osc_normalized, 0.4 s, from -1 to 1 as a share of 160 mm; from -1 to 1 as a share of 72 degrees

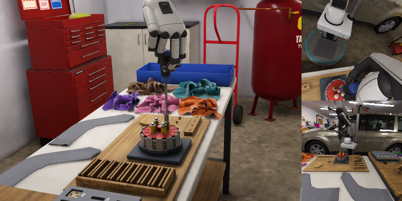R 613 124 304, 30 -13 -94, -87 37 -33, 26, tips 21 43 176, 34 91 178, 9 90 178, -14 61 79, -31 59 72. Base. Camera 11 933 506, 61 -74 -30, -78 -63 -4

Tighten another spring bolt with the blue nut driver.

[0.004, -0.003, 0.001, 0.000, -0.007, 0.229, 0.58, -0.012, -0.098, 0.022, 0.011, 0.076, 0.019, 0.002, 0.049, 0.017, 0.000, 0.000, 0.000, 0.000, 0.000, 0.000, 0.000, 0.000, 0.000]
